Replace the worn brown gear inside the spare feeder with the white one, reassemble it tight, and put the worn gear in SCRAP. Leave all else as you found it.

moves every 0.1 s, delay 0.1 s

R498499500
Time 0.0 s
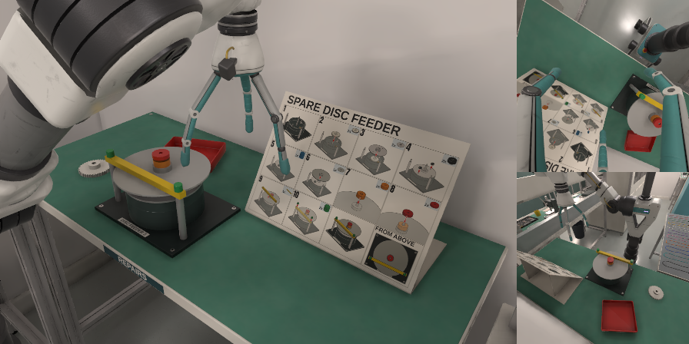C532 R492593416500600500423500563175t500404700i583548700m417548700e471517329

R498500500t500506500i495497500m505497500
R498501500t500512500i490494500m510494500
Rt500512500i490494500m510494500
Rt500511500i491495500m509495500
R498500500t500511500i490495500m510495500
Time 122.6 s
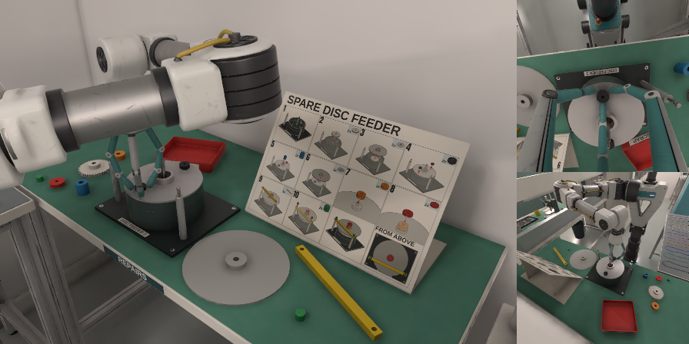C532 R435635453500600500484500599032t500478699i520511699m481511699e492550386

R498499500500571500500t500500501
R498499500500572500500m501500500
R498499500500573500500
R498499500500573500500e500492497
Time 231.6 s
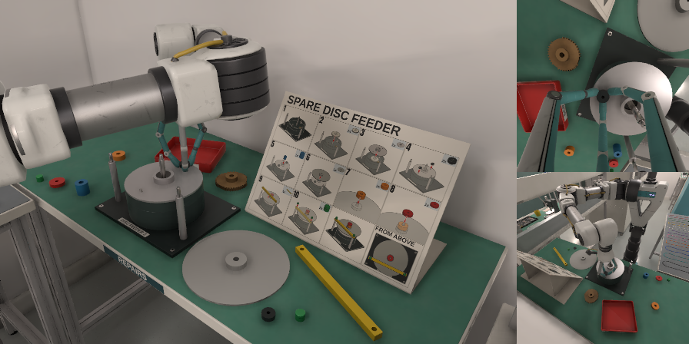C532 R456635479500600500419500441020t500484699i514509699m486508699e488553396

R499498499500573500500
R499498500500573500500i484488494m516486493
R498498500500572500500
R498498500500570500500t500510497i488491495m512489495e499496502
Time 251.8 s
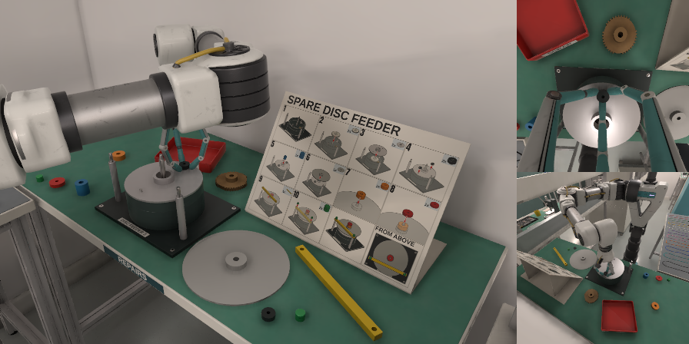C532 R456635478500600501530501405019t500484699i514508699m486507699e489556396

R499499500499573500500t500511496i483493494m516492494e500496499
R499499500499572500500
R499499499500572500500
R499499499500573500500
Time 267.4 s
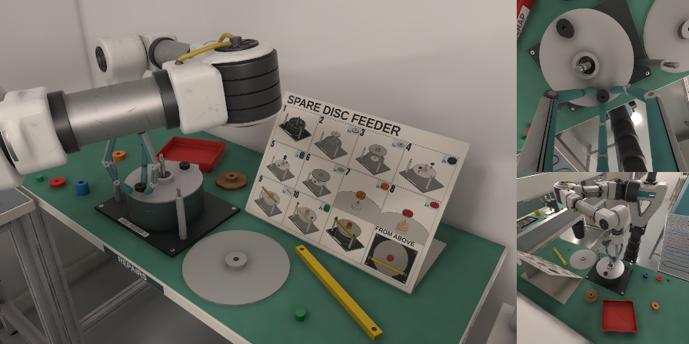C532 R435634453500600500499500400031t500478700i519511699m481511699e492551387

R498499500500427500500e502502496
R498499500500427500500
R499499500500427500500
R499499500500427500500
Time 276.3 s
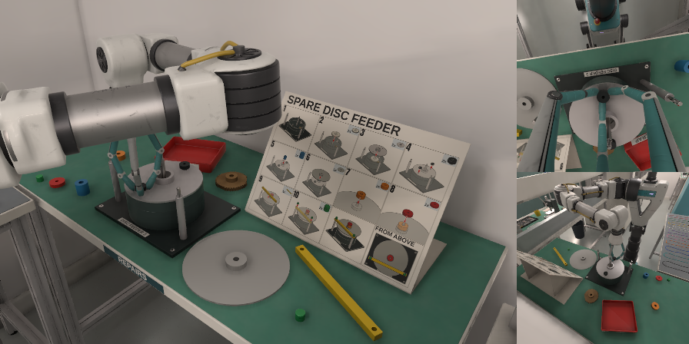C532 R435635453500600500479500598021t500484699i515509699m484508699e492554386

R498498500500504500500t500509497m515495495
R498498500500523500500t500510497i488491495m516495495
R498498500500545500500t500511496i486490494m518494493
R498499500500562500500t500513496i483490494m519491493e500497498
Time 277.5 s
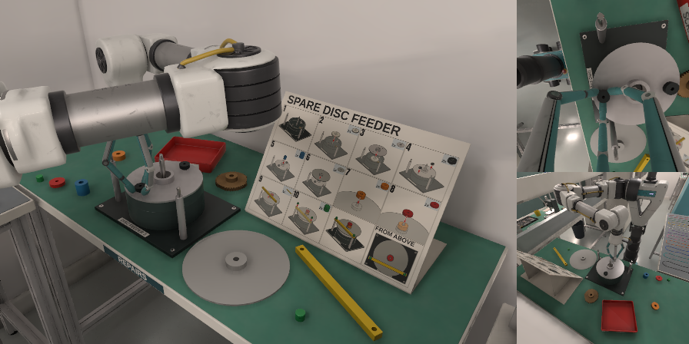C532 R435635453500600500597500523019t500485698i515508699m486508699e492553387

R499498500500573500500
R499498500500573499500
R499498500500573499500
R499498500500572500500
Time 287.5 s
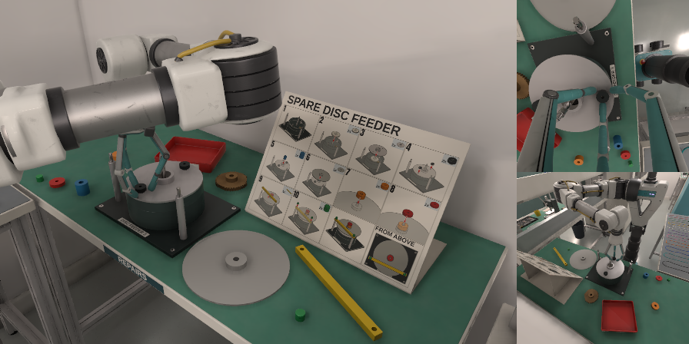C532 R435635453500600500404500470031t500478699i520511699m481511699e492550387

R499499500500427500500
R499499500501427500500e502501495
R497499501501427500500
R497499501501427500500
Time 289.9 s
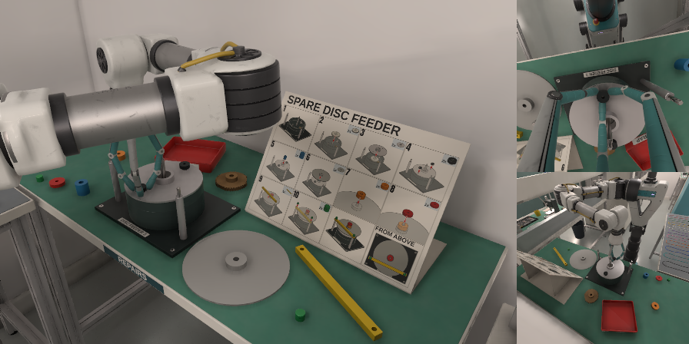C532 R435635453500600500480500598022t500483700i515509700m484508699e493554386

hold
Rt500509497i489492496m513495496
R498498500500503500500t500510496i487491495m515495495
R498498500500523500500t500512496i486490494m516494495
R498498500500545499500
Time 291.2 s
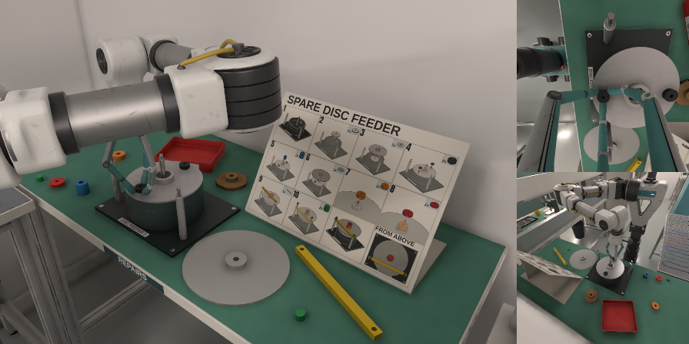C532 R435635453499600500597500523019t500485698i514508699m486508699e492553386

R499499500500573500500i477487490m522488491
R499498500500572499500
R499498500500573500500i477488491
R499499500500573500500e500498498
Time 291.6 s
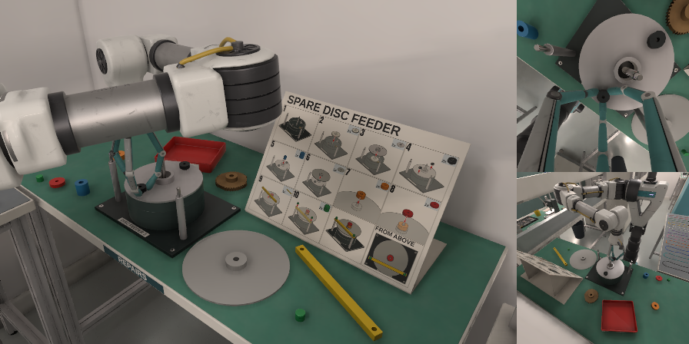C532 R435635453500600500582500443019t500485698i514508698m486507698e492553386

R499499500500573500500
R499499500500573500500
R499499499500572500500
R499499499500572500500e500496498
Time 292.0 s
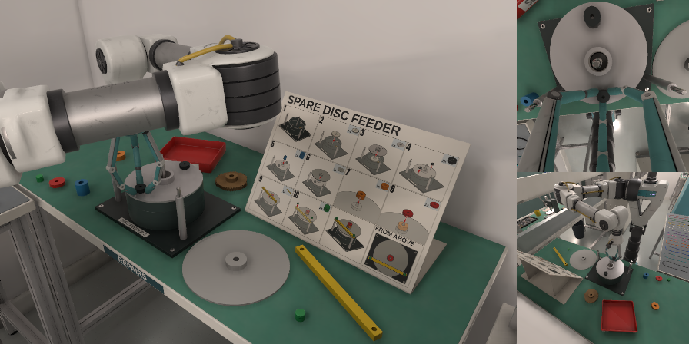C532 R435635453500600501513501401019t500485698i514508698m486508698e492552386

R499499499499573500500
R499499499499573500500
R499499499500573500500i475490491
R499499499500573500500t500518494i474493491m519485492
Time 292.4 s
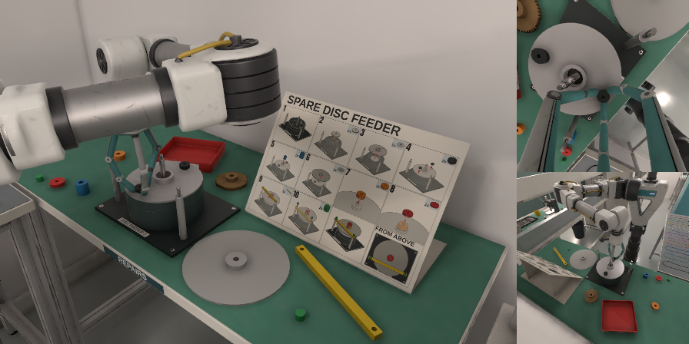C532 R435635453500600500435500424019t500485698i516504698m489511698e492551387

R498499499500573500500i473497490m517481491
R498499499500573500500i472500491m515478491e499495500
R497498499499573500500i471502491m513476491
R497498499500571500500i471505491m511473491
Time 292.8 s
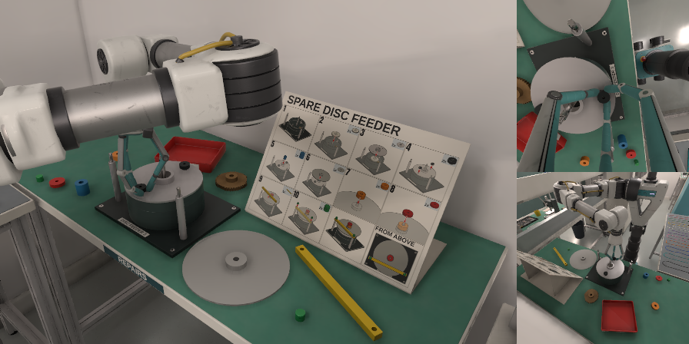C532 R435636453500600500401500487019t500486698i516500698m492515698e492551386

R497498500500562500500i470507491m510471491
R498498502500549500500t501517494i473510492m509468491
R498498504500531500500t501516494i477512493
Rt500513495i485502494m511479493
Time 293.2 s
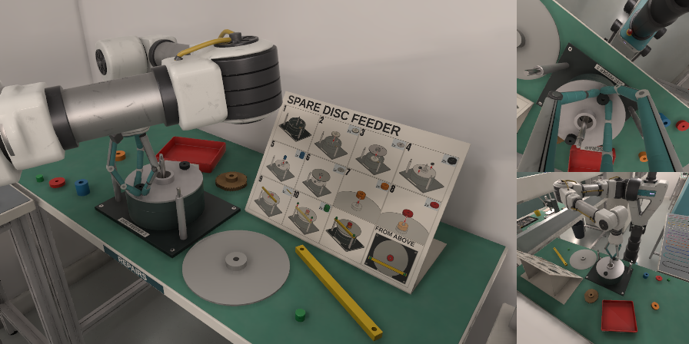C532 R435636452500600500420500560016t500487698i510495696m495518697e492550386

R498498504t500512496i486503495m509479494
Rt500512496i486504496m507480494
Ri485505495m507479494
Rt500513496i485505496
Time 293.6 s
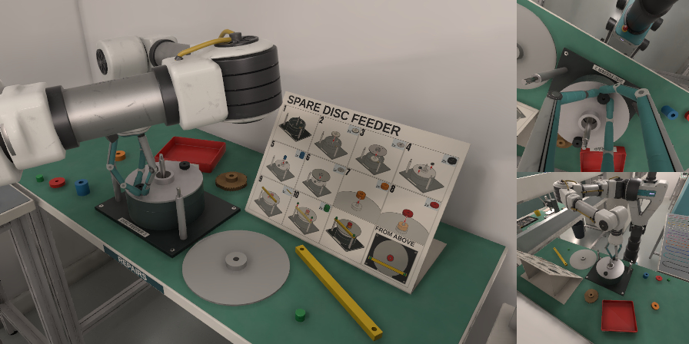C532 R435636452500600499425501567017t500487698i510492695m499518697e492550387

Rt500511496i490500496m508487495
R498497503t500503499i499505500m500492499
R498496502t500494501i509511503m490498502
R497495502t500491502i511513504m485500503
R497490501t500491502i511515504m484499503
R498482500t500495501i502513502m486493502
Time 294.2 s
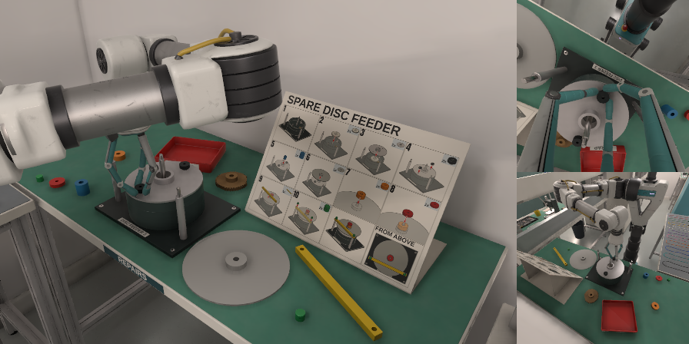C532 R435635453500600500426500567025t500481699i518501698m491517698e492550387

R498472500500498500500t500496500i501509500m491495500
R496462501500494500500t500495500i502506500m493499500e499480495
R488460507500489500500
R476464515500483500500
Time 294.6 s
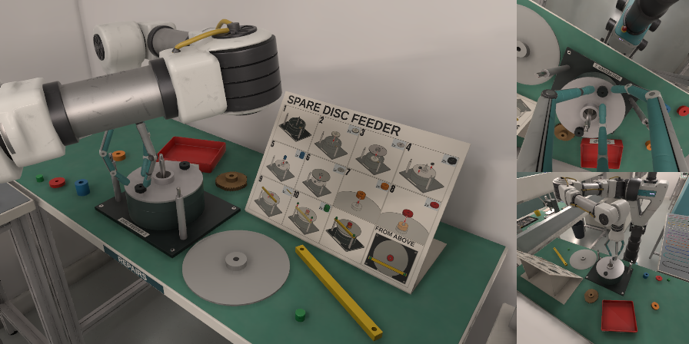C532 R435629453500600500425500566038t500475700i522513700m478512700e492546386

R462474525500478500500
R451486532500476500500
R445495536500475499500
R442499537500475500500
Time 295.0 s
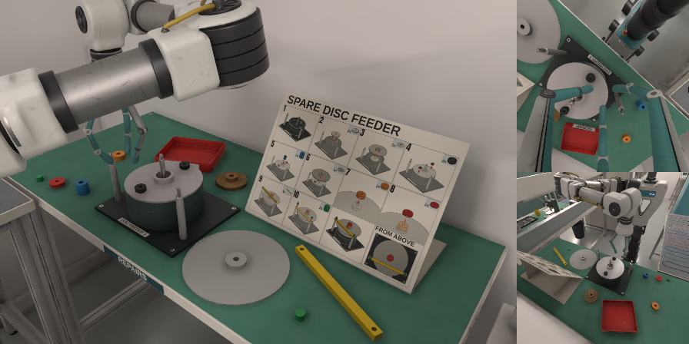C532 R425618460500600500411500547044t500472700i524514700m475514700e486541397

R444503536500475500500
R449509533500475500500
R455520529501475500500
R460534525501475500500
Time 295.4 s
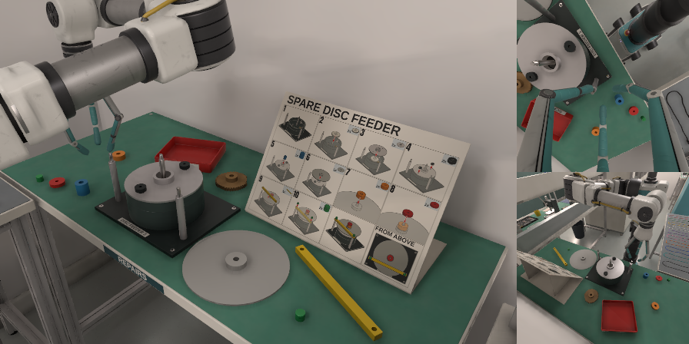C532 R407619472500600499402501519044t500472700i524514700m475514700e474541416

R465544522501475500500
R469547519501475500500
R473544517501475501500
R477537514501474501500
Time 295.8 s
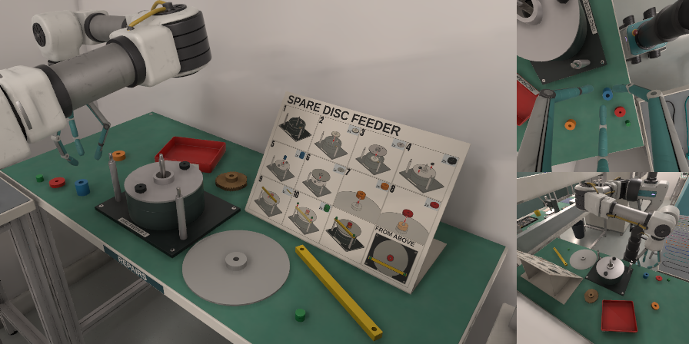C532 R395632481501600499401500490044t500472700i524514700m475514700e464549428

R482529511501474500500
R487520508501475500500
R491512504501480500500
R495506502500487500500
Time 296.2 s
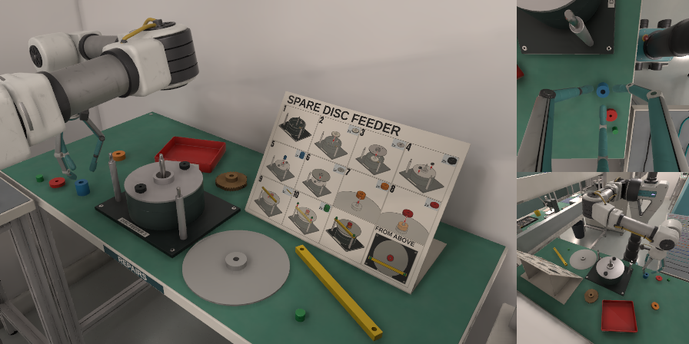C532 R388643485500600500408500461044t500472700i524514700m475514700e459556433

R497502500500494500500
hold
hold
hold
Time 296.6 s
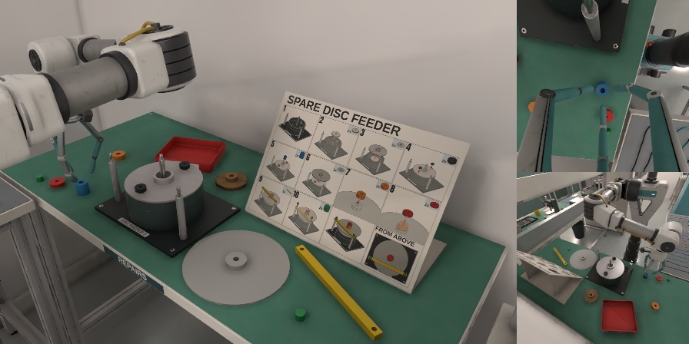C532 R387644485500600500413500451044t500472700i524514700m475514700e458557434

R499505500
R499512500
R499517500
R499518500
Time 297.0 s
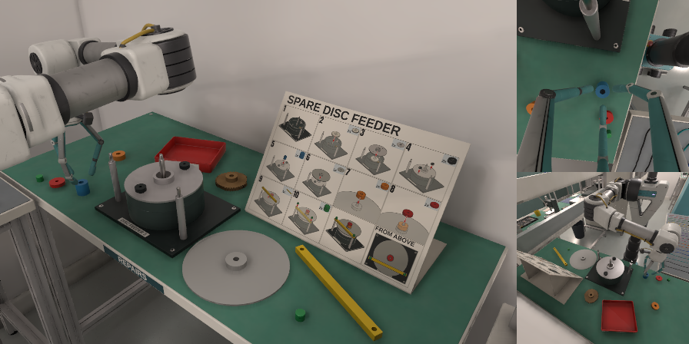C532 R387647485500600500413500451044t500472700i524514700m475514700e458558434

R499515500
R499511500t500503500i497498500m503498500
R499507500t500506500i495497500m504497500
R499505500m504497500
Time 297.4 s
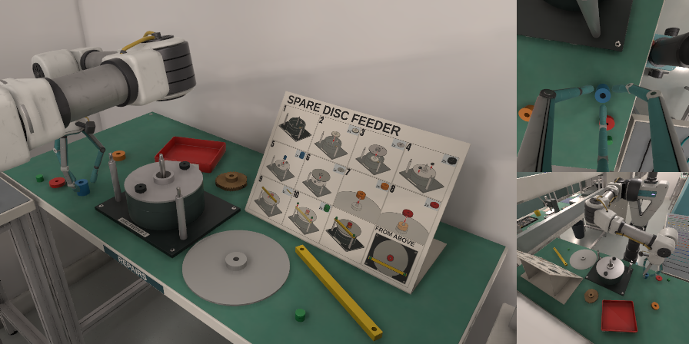C532 R388652486500600500413500451041t500473700i523513700m477514700e458561434

Rt500505500i495497500m504497500
Rt500505500i496497500m505498500
Rt500502499i497498499m502499499
Rt500506498i493496497m506497498
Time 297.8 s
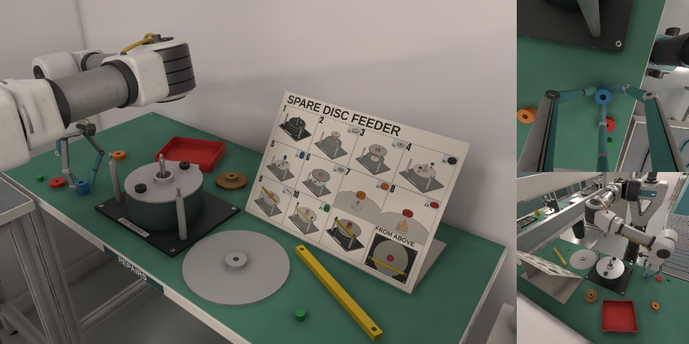C532 R388653486500600500413500451029t500479700i518510700m482510700e458562434

Rt500510497i488493495m511494496
hold
R499496499500496500500i489493496m511494496
R499492499500488500500
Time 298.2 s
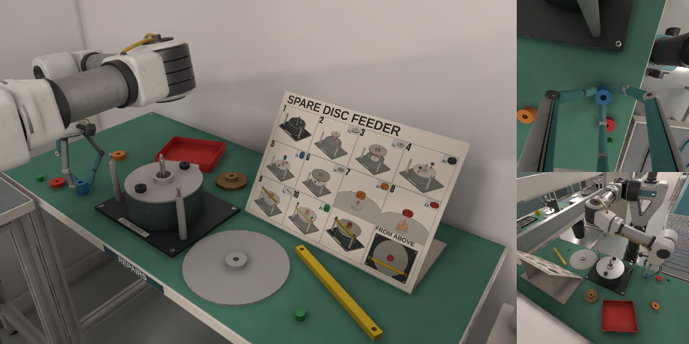C532 R388653486500600500413500451026t500481699i517510699m483510699e458562434

R501485499500481500500t500506498i492494497m508495497
R504476498500477500500e504484497
R510466496500476500500
R518457493500475500500m508496498
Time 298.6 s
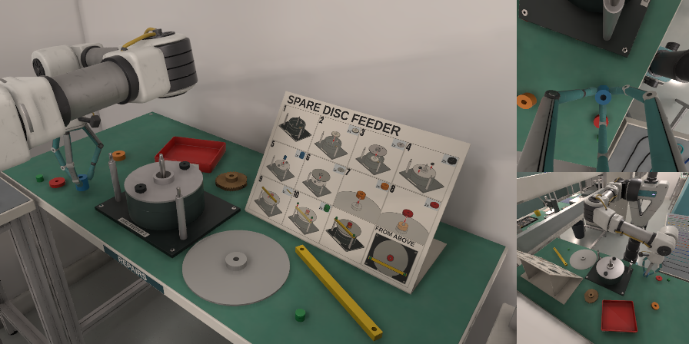C532 R389648485500600500425500434026t500481699i517510699m483509699e458560433

R525451491500475500500
R530449490500476500500
R531448489500476500500
R531448489500476499500t500507498i490493497m510495497
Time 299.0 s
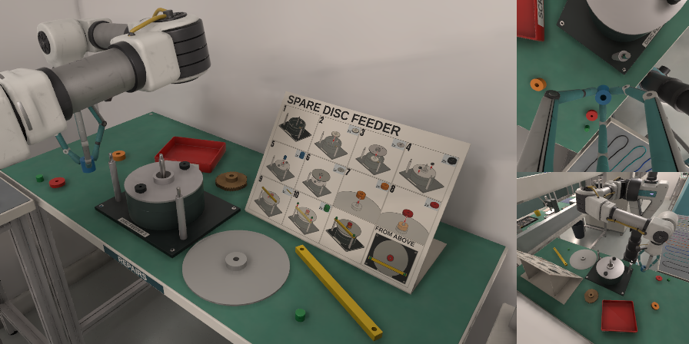C532 R397632482500600500447500415026t500481699i517510699m483510699e465551427

R532450488500475499500t500508497i488493496m511495496
R535454487499475500500t500510497i487492495m513494495
R541461486499475500500m512494496
R547469484499475500500t500509498
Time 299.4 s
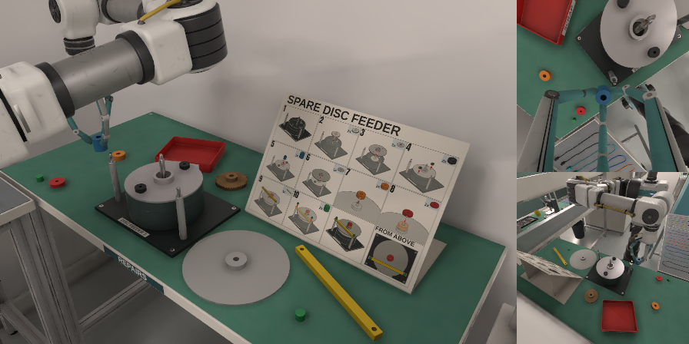C532 R409616478500600500473500404026t500481698i517510699m484510699e473543418

R552476483500476499500
R553480481500476499500
R553483481500475500500
R553487481500475500500t500507498i489493496m510495497
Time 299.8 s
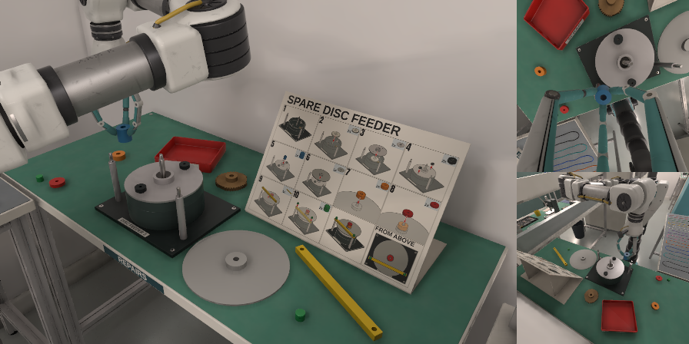C532 R424609473500600501497501400026t500481699i517510699m483510699e482542405

R548496483499475500500t500505499i491494497m508496498
R539507486499475499500
R527515491499477499500
R515517495500481499500t500506498
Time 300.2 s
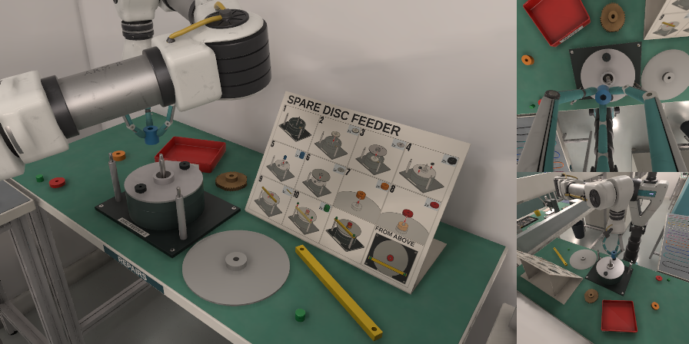C532 R441607467499600500526500403026t500480699i517510699m483510699e489544393

R506514498500486499500
R501509499
R499504500
hold
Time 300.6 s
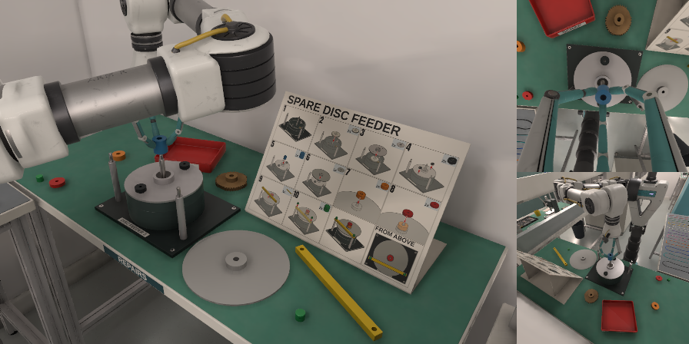C532 R445612466500600500544500410026t500481699i517510699m483510699e490547390

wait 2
R497500500
R497502500
R497505500
R498507500
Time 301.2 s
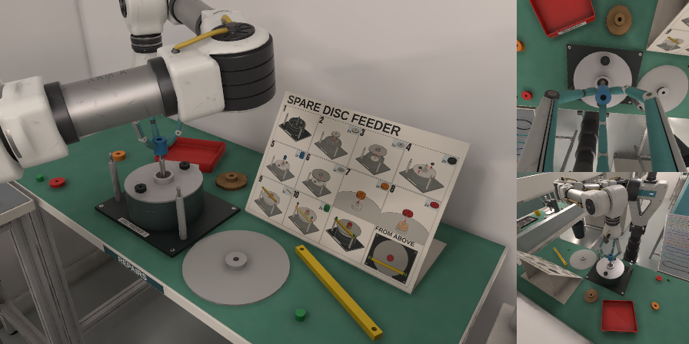C532 R445613466500600500544500410026t500481699i517510699m483510699e490547390

R498509500
R498510500
R499510499e502502496
R499509499e502504496
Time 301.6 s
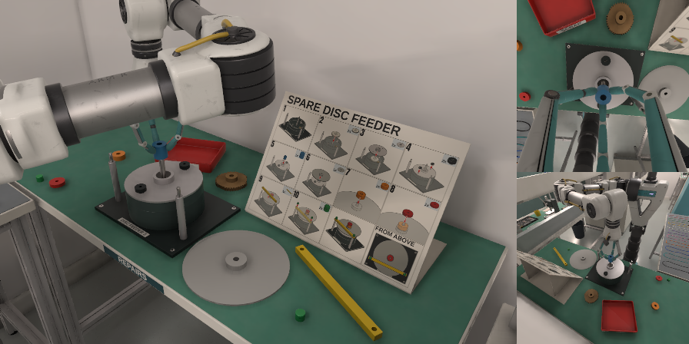C532 R445616466500600500544500410026t500481699i517510699m483510699e491549390

R499506500e502502496
hold
hold
hold
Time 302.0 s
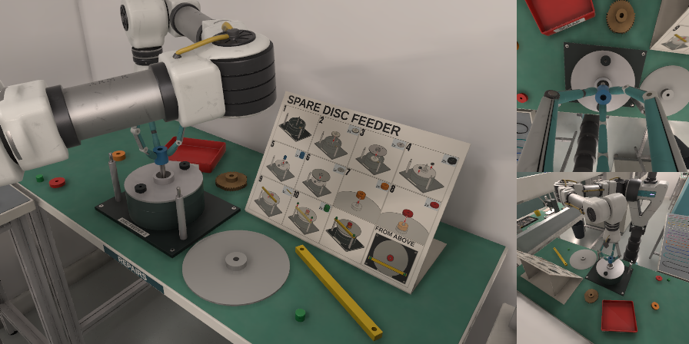C532 R445619466500600500544500410026t500481699i517510699m483510699e491549390

R498498499500500500500
hold
R498504500
R499514500
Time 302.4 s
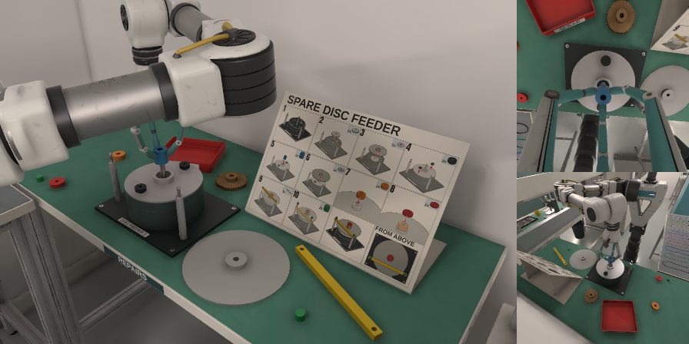C532 R445619466500600500544500410026t500481699i517510699m483510699e491549390

R499524500
R499530500
R498528500
R498523499
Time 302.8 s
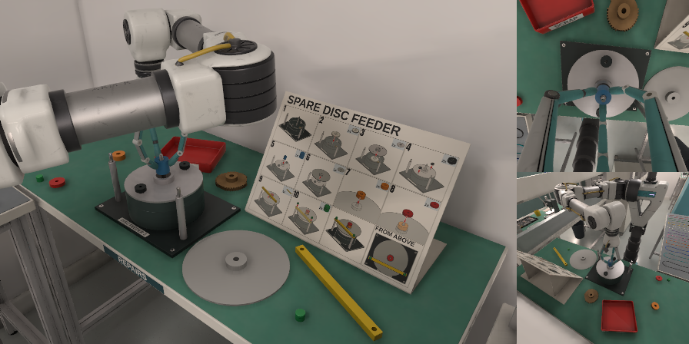C532 R445627466500600500544500410026t500481699i517510699m483510699e491553390

R498515500t500503500i495498499m504498499
R498509500t500501500i500500501m500500501
Rt500499500i501500500m499500500
Rt500498500i502500500m498501500
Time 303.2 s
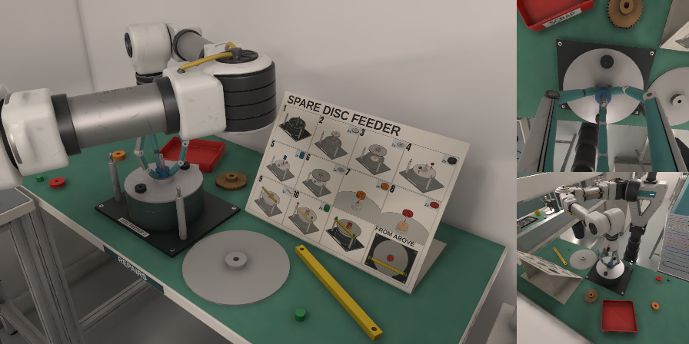C532 R445632466500600500544500410027t500480699i517510699m483510699e491556390

R499503500t500498500i502501500
Rt500497500i503501500m497502500
Rt500491501i508504501m492504501
Rt500489501i509505501m491505501
R499502499t500495501i510505502m490506502
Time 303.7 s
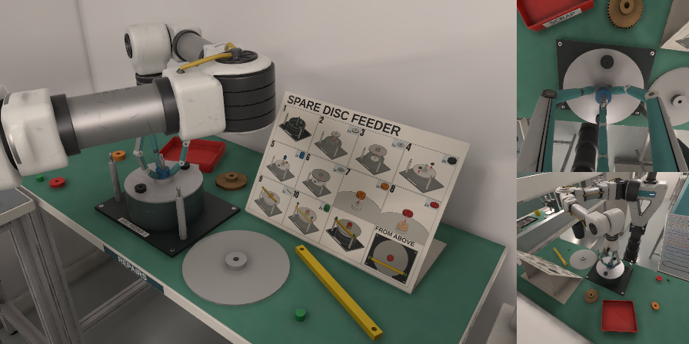C532 R445632466500600500544500410032t500476699i518511698m482511698e491556390

Ri509505502m490505502
Ri509505502m499501500
R500500499i510505503m502498500
R500499499i510506503m504498500
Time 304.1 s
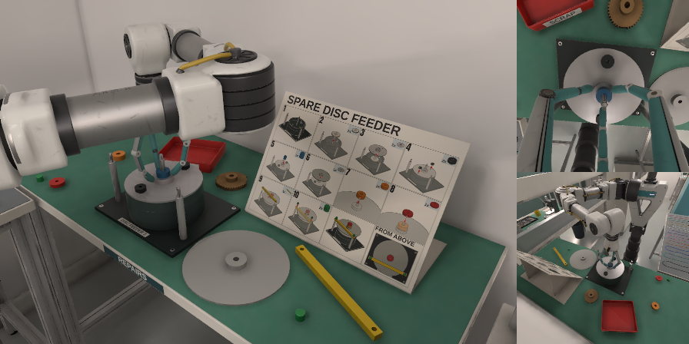C532 R445632466500600500544500410047t500471700i524513698m472516700e491556391

R499497500i501500501
R498492500i495498499
R498483500i494497499
R498472500
